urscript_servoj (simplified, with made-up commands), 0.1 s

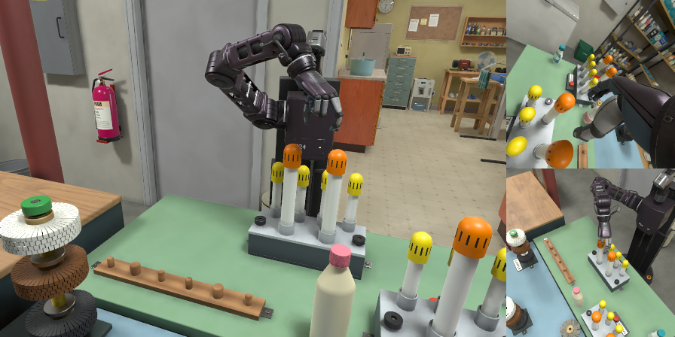R joints 128 28 -99 77 121 -69 4, 524 -22 1268, -3 3 -100, 67 74 0, 61, tips 12 3 104, 20 76 105, 5 76 105, -9 34 55, -18 33 49. Torso joints 674. Base. Camera 1281 -122 1451, -93 -6 -37, -8 100 3
servoj([2.2326, 0.4871, -1.7234, 1.3409, 2.1095, -1.2112, 0.0672])
rq_move(62)
set_thumb([0.012, 0.003, 0.104])
set_index([0.020, 0.076, 0.105])
set_middle([0.005, 0.076, 0.105])
set_ring([-0.009, 0.034, 0.055])
set_little([-0.018, 0.033, 0.049])
set_torso([0.674])
set_base([0.000, 0.000, 0.0000])

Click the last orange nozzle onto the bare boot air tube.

servoj([2.2665, 0.5795, -1.7362, 1.3478, 2.1212, -1.2648, -0.0198])
rq_move(64)
set_thumb([0.013, 0.002, 0.104])
set_ring([-0.009, 0.034, 0.056])
set_little([-0.018, 0.033, 0.050])
set_torso([0.675])
set_base([0.000, 0.000, 0.0004])
